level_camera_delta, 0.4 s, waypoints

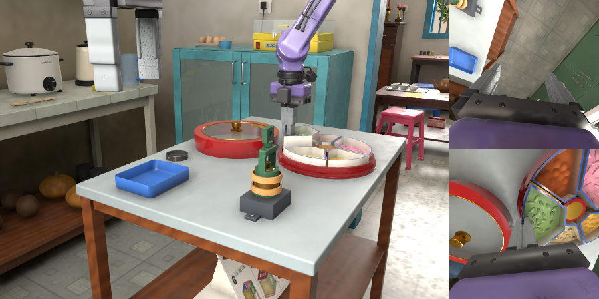R 170 271 1012, 0 100 0, 81 0 -58, 4. L -109 58 467, 0 100 0, -24 0 -97, 94. Base. Camera 339, 0 31 95, 100 0 0

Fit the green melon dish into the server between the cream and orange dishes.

R500510500500500500496 L500500500 B500500500
